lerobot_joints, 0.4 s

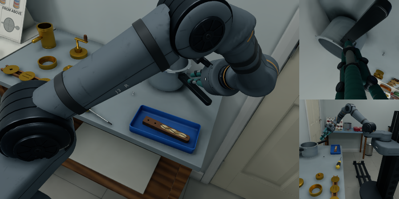R joints 2 44 50 83 40 72 -53, 692 -180 130, 59 48 -65, -51 -40 -76, 11. Torso joints 720. Base. Camera 66 -242 592, 68 23 -69, 41 -91 10
{"j1.pos": 2.3, "j2.pos": 44.1, "j3.pos": 50.0, "j4.pos": 83.2, "j5.pos": 40.3, "j6.pos": 71.8, "j7.pos": -53.0, "grip.pos": 9, "t1.pos": 720.2, "forward.pos": 0.0, "left.pos": 0.0, "turn_left.pos": 0.0}

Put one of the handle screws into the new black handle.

{"j1.pos": 1.8, "j2.pos": 44.3, "j3.pos": 50.6, "j4.pos": 83.0, "j5.pos": 41.4, "j6.pos": 71.0, "j7.pos": -53.2, "grip.pos": 6, "t1.pos": 720.2, "forward.pos": 0.0, "left.pos": 0.0, "turn_left.pos": 0.0}
